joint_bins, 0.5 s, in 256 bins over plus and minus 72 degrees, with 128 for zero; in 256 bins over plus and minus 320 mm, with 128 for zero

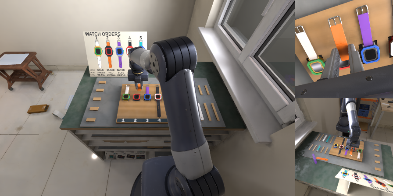R joints -22 47 67 0 66 22, 559 205 939, -1 0 -100, 0 -100 0, 19. Torso joints 503. Base. Head 0 52. Camera 17 154 1522, 62 0 -79, 0 -100 0

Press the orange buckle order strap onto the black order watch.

126 132 128 128 124 130 25 128 128 128 128 128 128
